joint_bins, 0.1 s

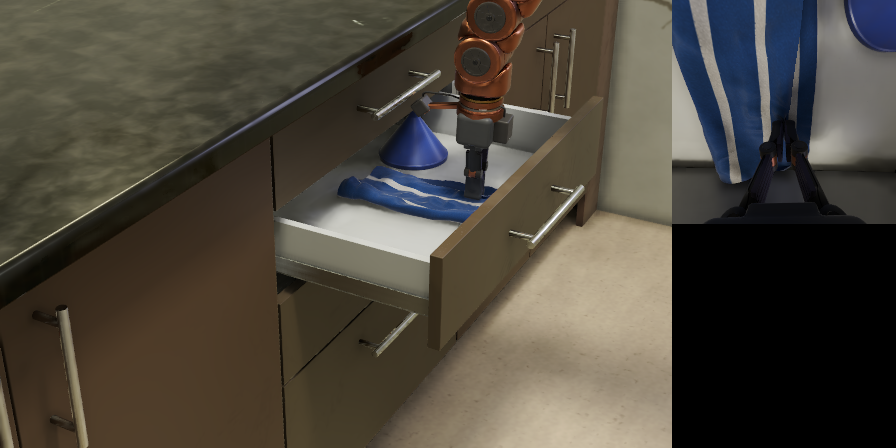R joints -82 26 14 15 -13 13 0, 331 551 20, 5 2 -100, 90 -44 4, 2. Torso joints 516. Camera -1191 815 779, 88 -3 -47, -4 -100 -2

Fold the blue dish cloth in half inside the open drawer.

129 127 128 129 127 128 128 0 128
